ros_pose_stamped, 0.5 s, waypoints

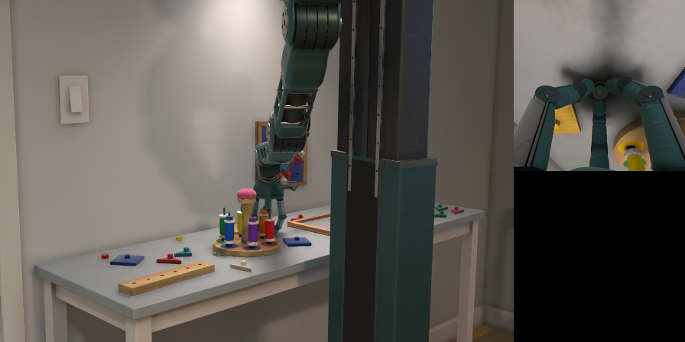R -148 -513 16, 0 0 -100, 55 84 0, 17, tips 0 -16 153, 15 9 153, -15 8 153. Base. Camera 916 1154 481, -52 -84 -15, -85 52 1
pose: {position: {x: -0.1479, y: -0.5132, z: 0.0161}, orientation: {x: 0.285, y: 0.958, z: -0.001, w: 0.001}}
gripper: {position: 0.0173}
thumb: {thumb_x: 0.0000, thumb_y: -0.0161, thumb_z: 0.1529}
index: {index_x: 0.0155, index_y: 0.0089, index_z: 0.1531}
middle: {middle_x: -0.0146, middle_y: 0.0084, middle_z: 0.1533}
base: {forward: 0.0000, left: 0.0000, turn_left: 0.000}

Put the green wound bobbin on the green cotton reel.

pose: {position: {x: -0.1480, y: -0.5114, z: 0.0290}, orientation: {x: 0.285, y: 0.958, z: 0.000, w: 0.000}}
gripper: {position: 0.0005}
thumb: {thumb_x: 0.0000, thumb_y: -0.0080, thumb_z: 0.1481}
index: {index_x: 0.0035, index_y: 0.0020, index_z: 0.1468}
middle: {middle_x: -0.0027, middle_y: 0.0015, middle_z: 0.1470}
